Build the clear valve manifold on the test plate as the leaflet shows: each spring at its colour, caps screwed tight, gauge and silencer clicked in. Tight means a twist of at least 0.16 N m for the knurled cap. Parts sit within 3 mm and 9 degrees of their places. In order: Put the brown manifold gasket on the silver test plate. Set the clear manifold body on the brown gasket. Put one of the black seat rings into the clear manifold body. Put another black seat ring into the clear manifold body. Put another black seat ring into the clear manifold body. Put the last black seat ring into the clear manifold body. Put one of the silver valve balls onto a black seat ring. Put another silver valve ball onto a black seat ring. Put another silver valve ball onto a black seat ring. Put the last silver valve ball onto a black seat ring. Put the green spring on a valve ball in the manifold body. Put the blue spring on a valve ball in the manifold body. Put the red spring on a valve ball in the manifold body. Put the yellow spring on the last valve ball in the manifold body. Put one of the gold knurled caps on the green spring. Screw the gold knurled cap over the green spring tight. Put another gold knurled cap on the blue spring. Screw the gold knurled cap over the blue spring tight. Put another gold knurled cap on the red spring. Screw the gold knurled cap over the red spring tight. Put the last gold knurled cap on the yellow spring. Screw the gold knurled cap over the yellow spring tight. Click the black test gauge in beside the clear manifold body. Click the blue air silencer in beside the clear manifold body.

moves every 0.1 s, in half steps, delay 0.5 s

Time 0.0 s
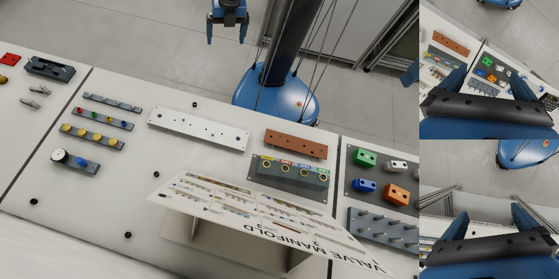C564 R518642408500600500600500507094e567598469 L623601337500600500600500507094e649567408

hold
R509498496 L505508504500498500500
R524496486 L513520508500494500500
R545494474 L526540516500488500500
R567492464 L536562524500482500500
R583492456 L550570531500476500500
R589490449 L562570535500470500500
R591490448 L571556537500466500500
R592490450 L576536538500464500478
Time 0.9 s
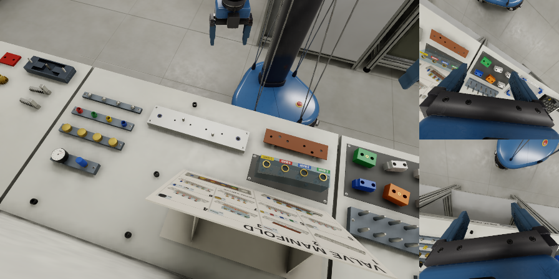C564 R522641406500600500600500507094e567598470 L625604338500600500599500510094e649569409

R593490449 L580522536500464500500
R592490447 L581514534500464500500
R587490451 L581512534500464500500
R578490455 L581512534502464499500
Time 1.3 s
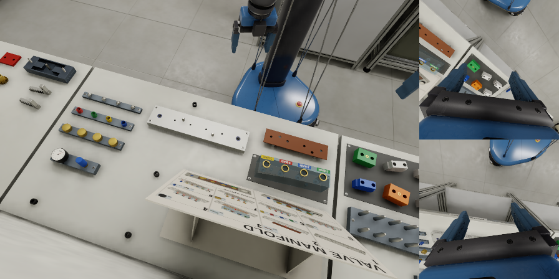C564 R540639396499600500600501507094e566598470 L637619345500600500595500530094e656579418

R566492462 L581512537502464499500
R552494470 L578512541500464500500
R537496480 L575512543499464498500
R521498488 L572512546501464497500
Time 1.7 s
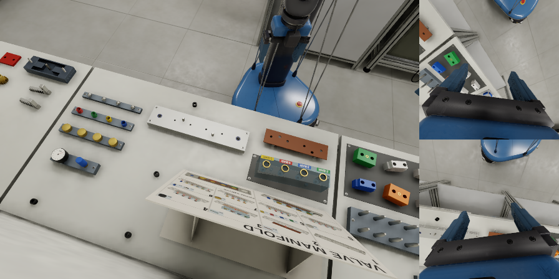C564 R560637385499600500600501507094e563598463 L655624353499600500583501555083e664586428

R508498494 L571512551502464499500
L570512554500462500500
L567512556500462500500
L564512558502464499500
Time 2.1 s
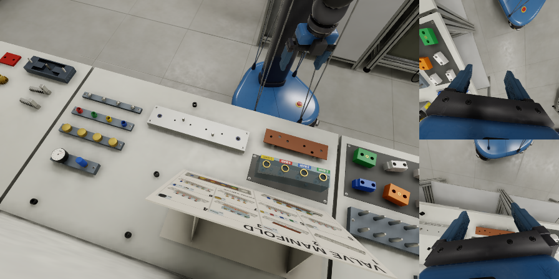C564 R573636377499600500600501507094e565597455 L672627361499600500565501576072e671591437

L563512561502464499500
L563512561500464500500
L559512559500466500500
L553510553501470497500
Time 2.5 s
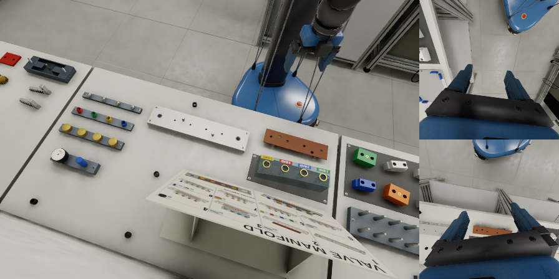C564 R575636376500600500600500507094e565597453 L688630372500600500541501591072e675594447

L545508545501474497500
L535506534502480499500
L525506522502486499500
L513502513500492500500
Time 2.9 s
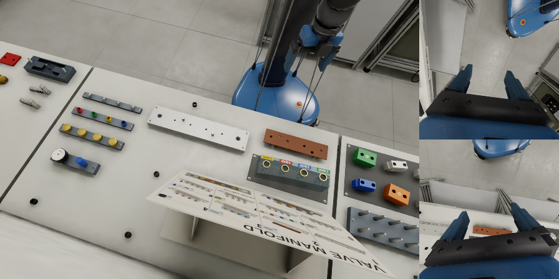C564 R575636376500600500600500507094e565597453 L702632386499600500514500599072e676596457

L507500507500496500500
L502500503
hold
hold
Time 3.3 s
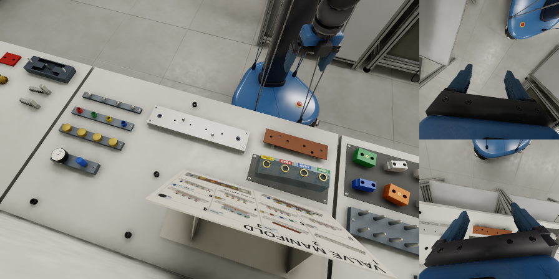C564 R575636376500600500600500507094e565597453 L711634395500600500496500600072e676597463

hold
B501498499
B504492495
R500500500 B509483491
B513475487
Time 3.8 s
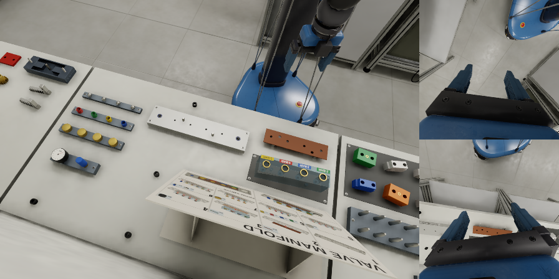C564 R575636376500600500600500507094e565597453 L712634396500600500493500600072e676597464

B517467482
B520460478
B524454475
B526450472
B527446470
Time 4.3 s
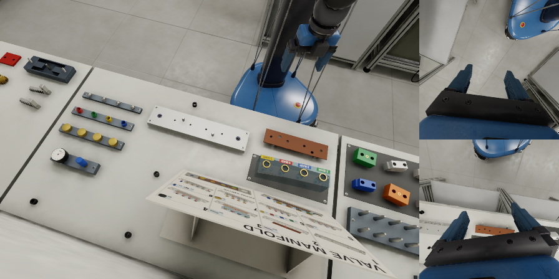C564 R571635375499600500600501505094e561597451 L709635393499600500495500600072e672597461

B528442468
B530440467
B531439466
B530440466
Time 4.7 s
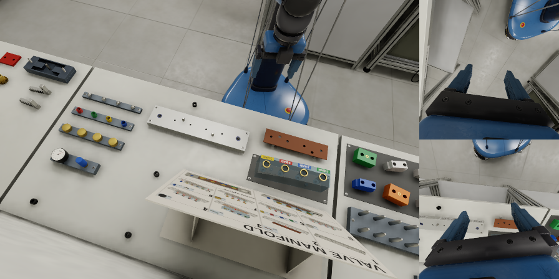C564 R546636368500600500600500499094e542597445 L685635377500600500501500600072e654597447

B529441468
B528444469
B526448471
B524454474
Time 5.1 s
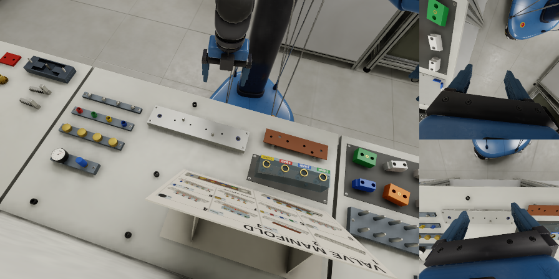C564 R511636362500600500599500489094e514597439 L650635357500600500511500599072e625597430

B521459478
B518466481
B514473485
B510481489
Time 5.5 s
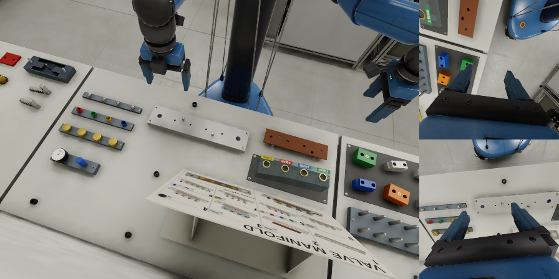C564 R472636358500600500598500479094e484597435 L610634340500600500521500598072e594597415

B505489494
hold
hold
hold
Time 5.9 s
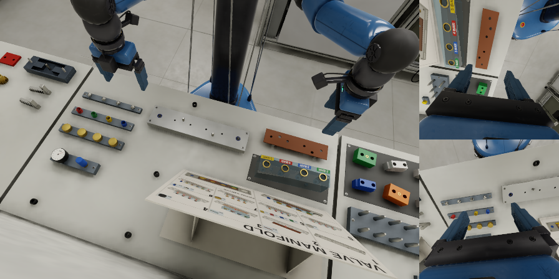C564 R445636358500600500596500472094e463597434 L581634330500600500528500596072e571597406

hold
hold
hold
hold
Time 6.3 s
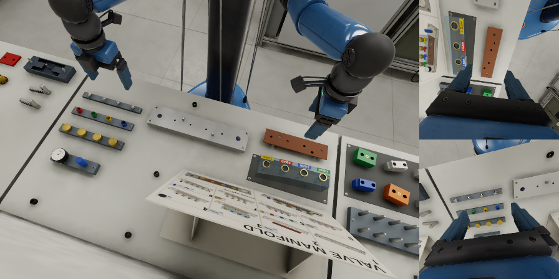C564 R437636359501600500596500470094e456597434 L572634328500600500530500596072e563597404

hold
hold
hold
R500502500 L500502500
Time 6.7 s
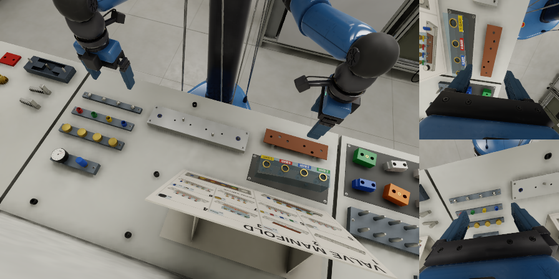C564 R439636359500600500596500470094e457597434 L574635328500600500530500596072e564597404

R498514499e500514500 L498514499e500514500
R497532501e500532500 L497530501e500532500
R500544500e500542500 L499542502e500542500
R502544501e500542500 L500544500e500542500
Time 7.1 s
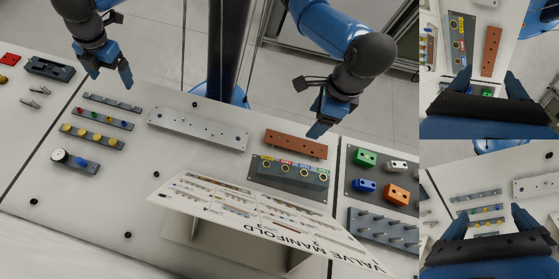C564 R438636359500600500596500470094e456597434 L573634328500600500530500596072e564597404

R502538501e500542500 L503540499e500540500
R500526500e499534497 L503528499e501534498
L500510500
hold
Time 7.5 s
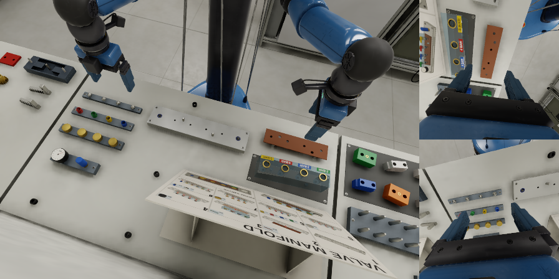C564 R438639359500600500596500470094e457600434 L573638328500600500530500596072e564601405

hold
hold
hold
E504500
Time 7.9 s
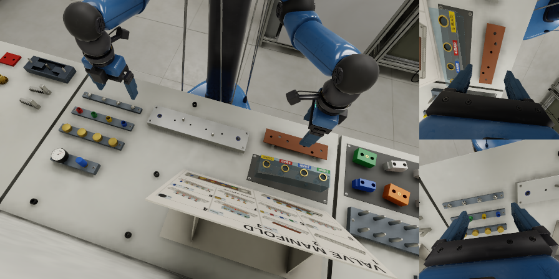C564 R438648359500600500596500470094e457609434 L574647328500600500530500596072e564609404

E523502
E554506
E587510
E609512
E613512
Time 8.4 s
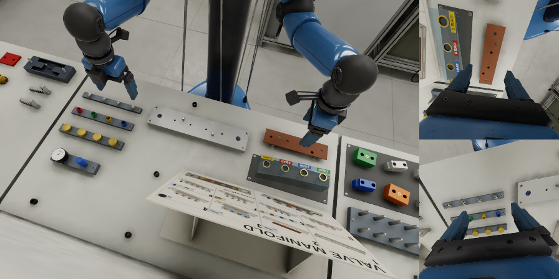C564 R438648359500600500596500470094e457609434 L573647328500600500530500596072e564610404

E598510
E566507
hold
hold
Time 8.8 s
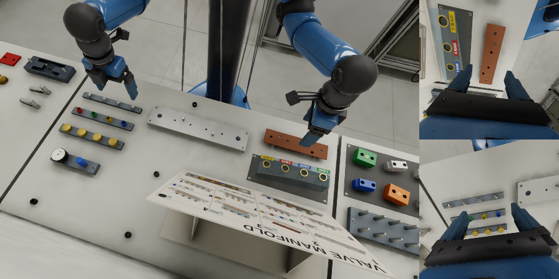C564 R438648359500600500596500470094e457609434 L573647328500600500530500596072e564610404

hold
hold
hold
hold
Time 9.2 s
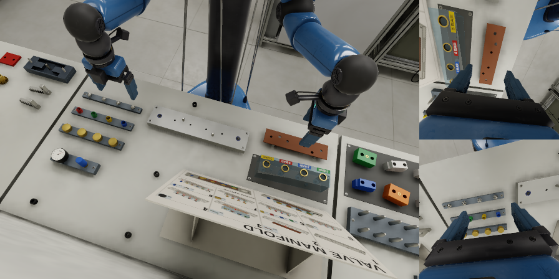C564 R438648359500600500596500470094e457609434 L573647328500600500530500596072e564610404

L501514502
L501530502
L499540504
L499538504500498500500
L501528502
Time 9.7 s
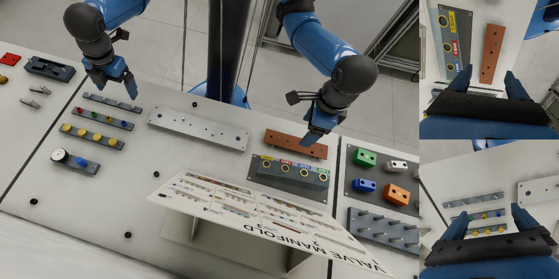C564 R438648359500600500596500470094e457609434 L573647328500600500530500596072e564610404

L500516500
hold
hold
hold
